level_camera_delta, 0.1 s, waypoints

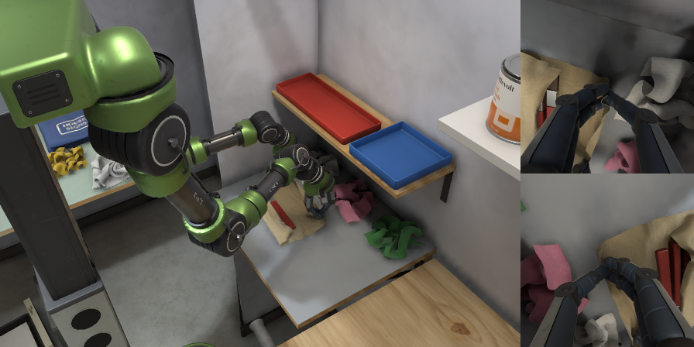R 108 1058 1068, 3 100 2, -98 3 -20, 0, tips 0 -5 146, 12 4 147, -12 4 148. L 19 1055 1251, 3 100 2, 80 -4 59, 0, tips 0 4 146, 12 -5 147, -12 -6 147. Base. Camera 1997, -4 64 77, 100 7 0

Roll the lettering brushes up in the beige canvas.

R491486493499491501501t500523487i500482491m500481490 L490484494501500498500t500477486i500517491m500519490 B500500500
